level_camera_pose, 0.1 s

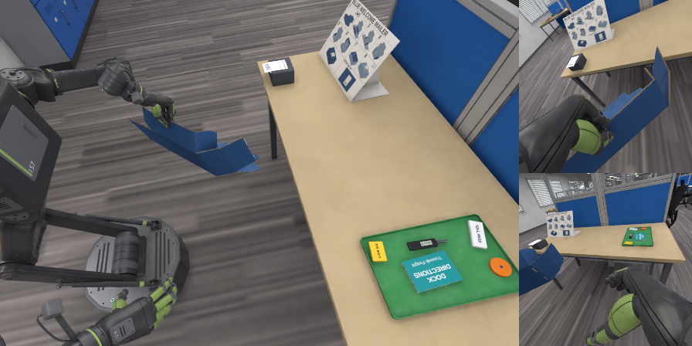R -309 664 163, -14 71 69, 98 1 20, 92, tips 14 -6 124, 21 100 125, 4 100 125, -13 101 121, -28 100 105. L -365 674 716, 4 98 -18, -74 -9 -67, 0, tips 15 -39 123, 21 -51 126, 3 -49 125, -12 -47 122, -28 -49 109. Base. Camera 1664, -6 81 58, 100 7 0
R423666291486571569598501520092t500500500i500500500m500500500r500500500l500500500 L409668429504598482426491433000t500500500i500500500m500500500r500500500l500500500 B500500500

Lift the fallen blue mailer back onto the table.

R423666291486571569598501520091r501500500 L409661427508599487422498437000t499466482i497528485m501508495r500507496
